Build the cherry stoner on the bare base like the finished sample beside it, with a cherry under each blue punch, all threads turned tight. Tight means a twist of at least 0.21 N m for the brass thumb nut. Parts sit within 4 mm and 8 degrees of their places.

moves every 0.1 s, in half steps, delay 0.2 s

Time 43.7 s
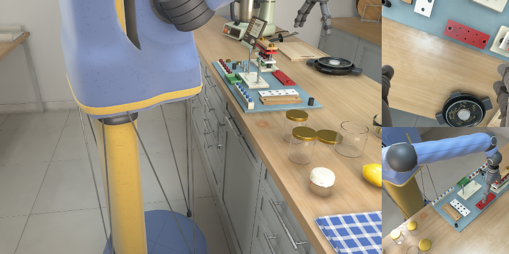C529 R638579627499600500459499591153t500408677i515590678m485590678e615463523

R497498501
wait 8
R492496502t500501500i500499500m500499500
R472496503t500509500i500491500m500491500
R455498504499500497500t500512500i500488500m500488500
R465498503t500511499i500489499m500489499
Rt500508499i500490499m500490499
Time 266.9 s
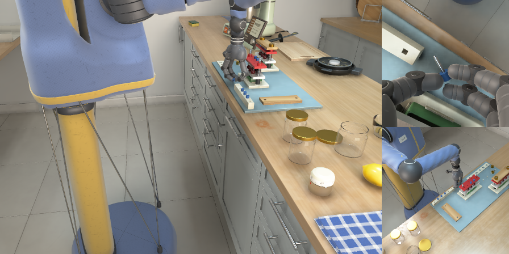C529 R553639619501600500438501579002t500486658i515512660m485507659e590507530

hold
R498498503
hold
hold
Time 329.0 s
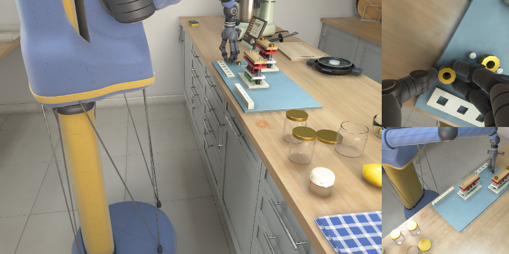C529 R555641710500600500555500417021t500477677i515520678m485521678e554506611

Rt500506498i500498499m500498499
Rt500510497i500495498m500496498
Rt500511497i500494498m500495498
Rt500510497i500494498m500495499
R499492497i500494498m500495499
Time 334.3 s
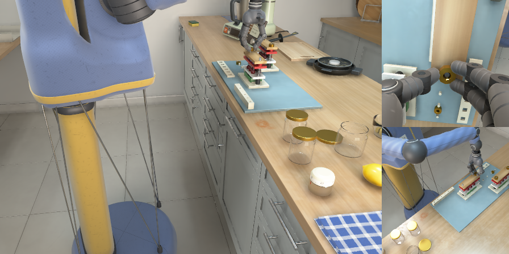C529 R575607648500600500400500498015t500480676i515518678m485518677e584491545

R494498498501596498500e508528498
R494498498500594500500
R496498499500592500500
R493498500500590500500e506522502
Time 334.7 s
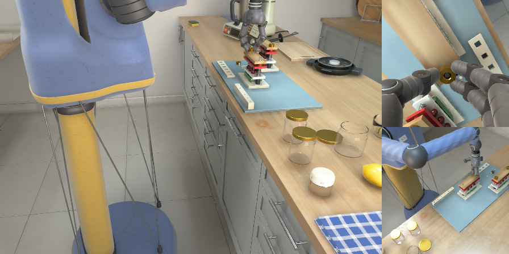C529 R575607648500600500424500565015t500481676i515518678m485518677e586497543

R493498500500588500500e496488507
R493498500500586500500e495484504
R493496500500586500500t500507497i500492497m500493498
R494498501500586500500e505522503
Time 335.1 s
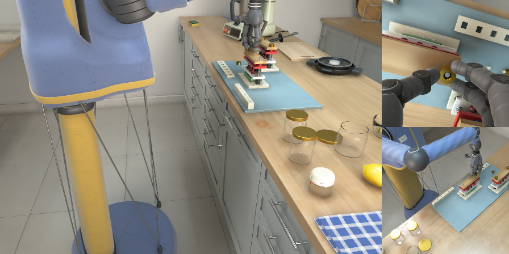C529 R575607648500600500474500597015t500481676i515518678m485519678e586497544

R493498503500588500500e502510504
R493496503501582498500e492474505
R494498501501570498500e483450511
R494498501500550500500e485454509
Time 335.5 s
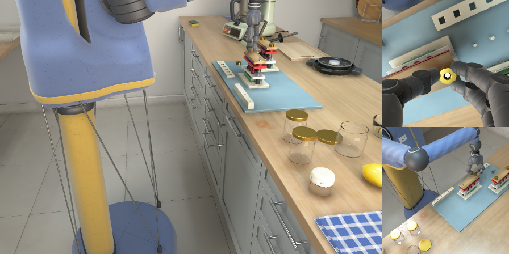C529 R574607648500600500546500589015t500481676i515517678m485519678e586496544

R496496502500524500500
R497496501
hold
hold
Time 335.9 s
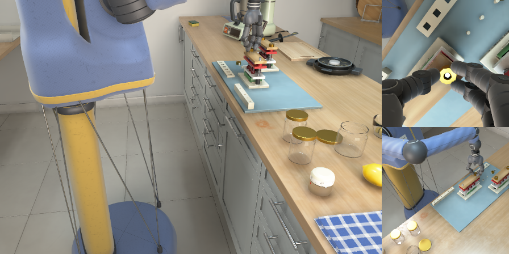C529 R574607648501600499571500570015t500481676i515517678m485519678e584490545

R498498499t500504498i500496498m500496498e496492502
R500498500500494500500t500501500i500499500m500499500e493484503
R500496500500482500500t500499500i500501500m500502500e493484503
R500496500500466500500t500498500i500503500m500503500
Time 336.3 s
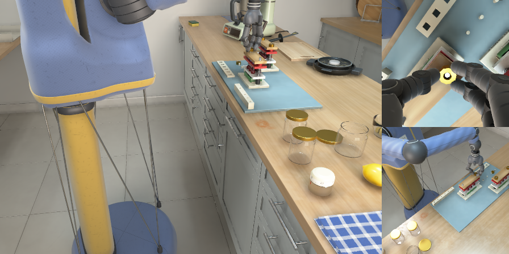C529 R574607648500600500570500571016t500480676i515518678m485519678e583487546

R500496500500438500500t500497500i500504500m500504500
R500498500500414500500t500497500i500503500m500504500e491480506
R498498499497406501500t500497499i500502499
R497496501498404499500t500499499e485472512
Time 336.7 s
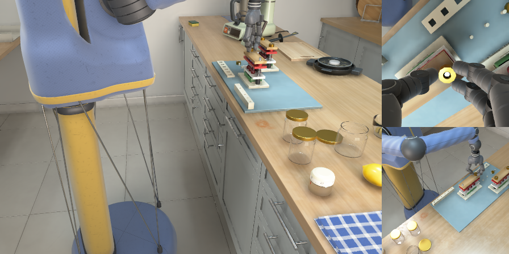C529 R575607648500600500541500591023t500477676i515522678m485522678e581483546

R498496503500404500500
R499496502500404500500t500500501i500501500e486472510
R500496500499404502500t500499501
R500498500497404501500i500501501e484474513
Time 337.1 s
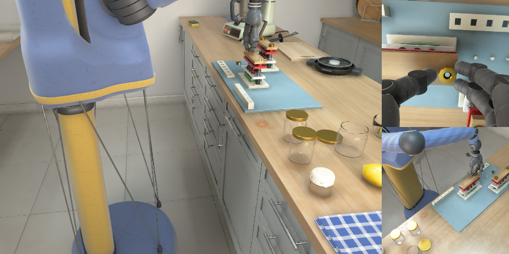C529 R575607648500600500469500595026t500475676i515523677m485524678e578476548

R499498502498404499500t500499500i500501501
R496498502500406500500e481472514
R499496502500406500500
R499496502500402500500e480472516
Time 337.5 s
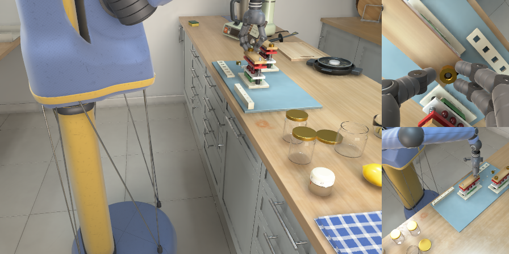C529 R575607648500600499413501550028t500474676i515524678m485524678e573469551

R496498502500400500500
R496498502500400500500e477472521
R497498501498398499500
R496496502498400499500e473470523
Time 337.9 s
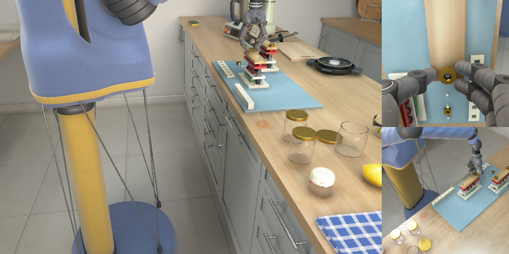C529 R575607648500600500403500477028t500474676i515524678m485524678e568462554

R496496502499400502500
R496498502499398502500e473472523
R497498501500400500500
R494496501500400500500e469472525
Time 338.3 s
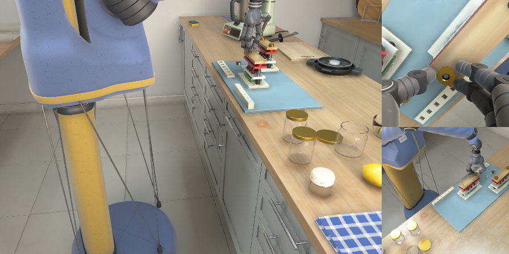C529 R575607648500600499438499421028t500474676i515524678m485524678e563456558

R494496501500398500500
R496498502500400500500
R497498501500400500500e466478530
R496498499499400502500
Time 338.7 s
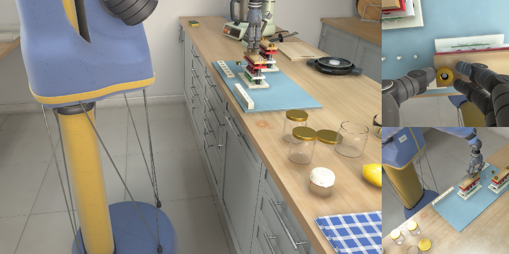C529 R575607649500600500520500402028t500474676i515524678m485524678e554448564

R494496501497400501500
R496496499498400499500
R497496498500406500500e484494513
R496498499500410500500e503504502
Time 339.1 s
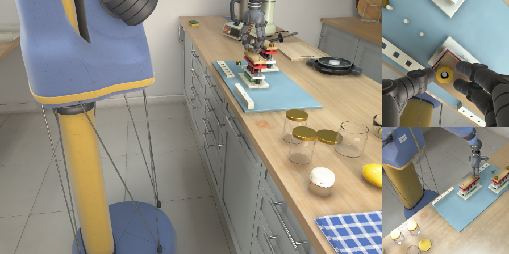C529 R574607649500600499577499436028t500474676i515524678m485524678e547443570

R498500499500424500500e509508501
R498500499499442502500e508508503
R497500501499468502500
R496498502
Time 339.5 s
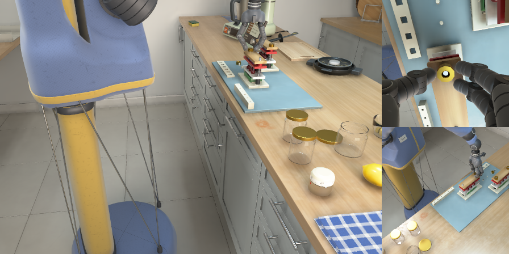C529 R574607648501600500600499498028t500474676i515524678m485524678e545442571

hold
hold
hold
hold
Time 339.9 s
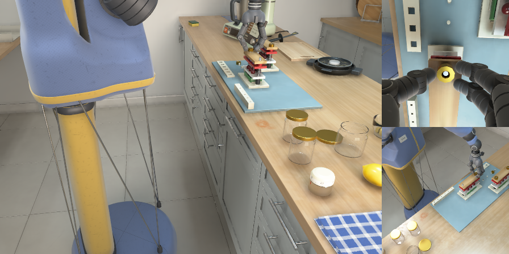C529 R574607648500600499599500512028t500474676i515524678m485524678e545442571

R496498502
hold
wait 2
R495498504t500508500i500492500m500492500e512512496
R497498505501506498500t500501500i500499500m500499500e524520489
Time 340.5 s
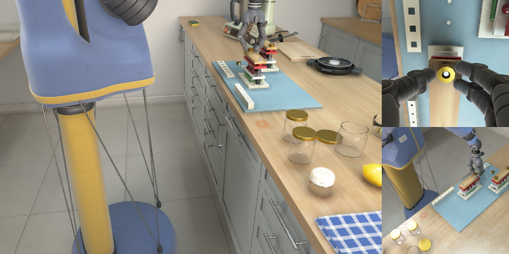C529 R574607648500600499599500512028t500474676i515524678m485524678e545442571

R497498505501522498500t500505499i500495499m500496499e544532474
R496498502500542500500t500499500i500495500m500495500e569552457
R497498501500568500500i500495500m500496500e582570448
R499498502500590500500i500496500m500501500
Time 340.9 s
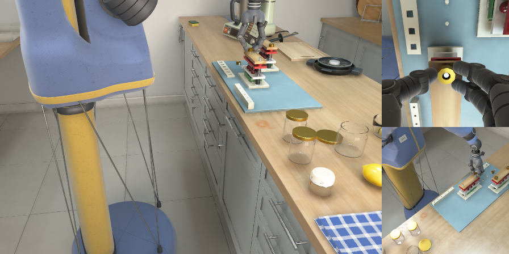C529 R574607649500600500600500500020t500478676i515520678m485521678e554448564

R498498503500600500500t500504499i500498499m500498499
R495498504501600498500t500511497i500496498m500494498
R496498502499602497500t500515495i500492497m500490497
R497498501500602500500i500491496
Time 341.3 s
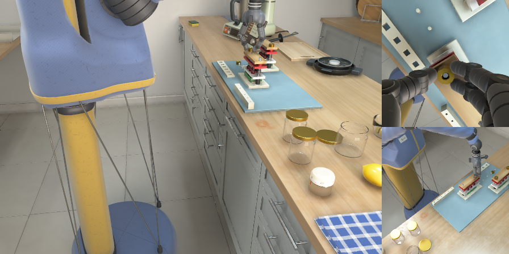C529 R574607649500600500583500445019t500476677i515517678m485519678e563457558

R499498502500602500500t500513495i500490496m500489496e528538487
R498498499500598500500
R497498501501596498500
R497498501501598498500i500491497e524538489
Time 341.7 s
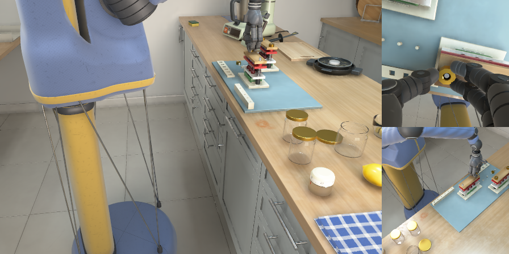C529 R575607649500600500511500401016t500479676i515516677m485518678e571466553

R497498501500598500500
R497498501500596500500
R497498501501598498500e517534492
R497498501501596498500
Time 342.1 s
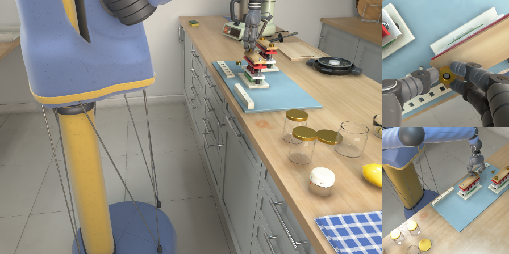C529 R575607649500600500449500414015t500479676i515516677m485518677e575472551

R496496502500588500500
R496498502500584500500e510520499
R496498502500588500500e504510501
R496496502501594498500
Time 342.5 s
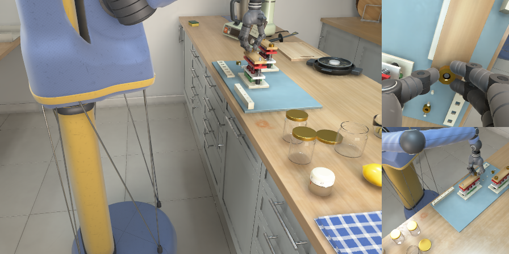C529 R575607649500600500403500476015t500479676i515516677m485518677e579480548

R496496502501596498500
R496498502501598498500e516536494
R495498504500598500500
R495498504500598500500e512530496
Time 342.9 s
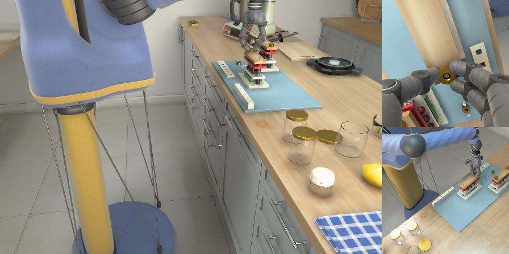C529 R575607648500600500407500537015t500479676i515516677m485518677e581484547

R495496504501596498500
R495498504501598498500e510528495
R495498504501598498500
R495496504501596498500
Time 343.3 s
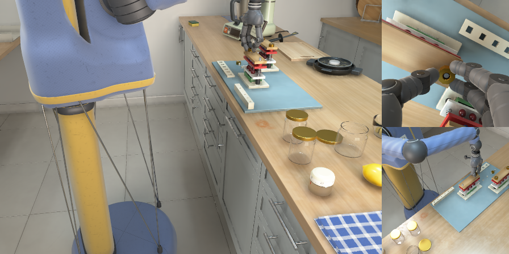C529 R575607648500600499466501594015t500479676i515516677m485517677e584491546

R495496504503594499500e508528498
R496498502502588501500e504514498
R496498502500574500500e495486504
R496496502501554498500e488468507
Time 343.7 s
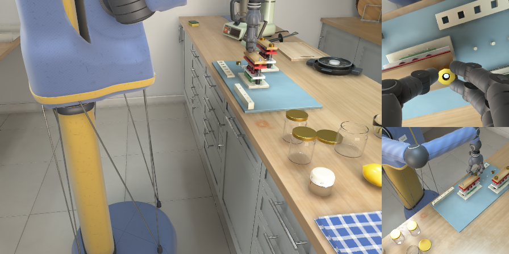C529 R574607648500600500529500596015t500479676i515515677m485517677e585495545

R496496502501528498500
Rt500512495i500494498m500492497
Rt500513495i500493498m500490497
hold
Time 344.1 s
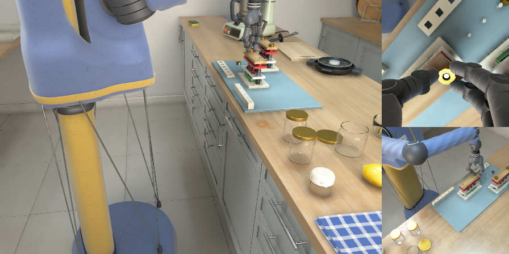C529 R574607648500600500565500576015t500479676i515515677m485518678e584491545

Rt500508497i500496498m500494498e498496503
R499498502500498500500t500502499i500499499m500499499e495486504
R499498502500492500500t500499500i500501500m500501500e492478505
R498496499500480500500t500498500i500502500m500503500e488472507
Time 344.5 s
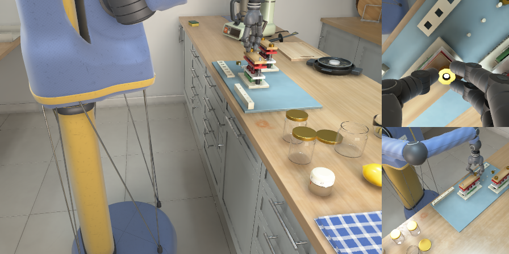C529 R574607648500600500565500576016t500479676i515516677m485518678e583489546

R498496499500462500500t500497500i500504500m500504500
R498496499500434500500t500497500i500504500m500504500e490476505
R498498499498412499500
R499496502498408499500t500500499i500503500m500502500
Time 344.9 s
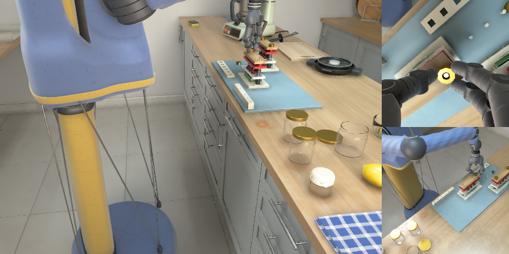C529 R574607648500600500546500589022t500476676i515519677m485521678e581483547

R497496501499414502500t500501500
R500498500499414502500t500501500i500503500
R500498500500408500500t500499500m500501500
R499498502500404500500t500499500
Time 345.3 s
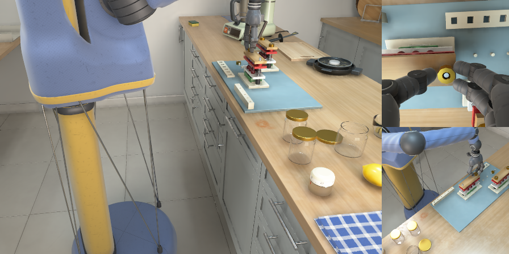C529 R575607648500600500480500598025t500475676i515522678m485523678e578478548

R496496502498402499500
R498496503498402499500e482470517
R499498502498402499500
R499498502500402500500e480470516
